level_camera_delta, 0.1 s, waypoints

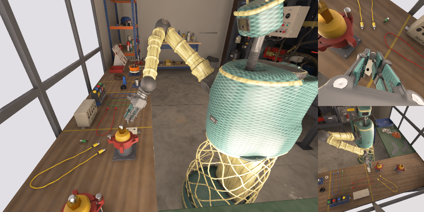R -175 517 744, -50 84 -23, -41 0 91, 17. Base. Camera 651, 0 51 86, 100 -1 0

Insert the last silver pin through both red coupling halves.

R527450446500505500491 B500500500
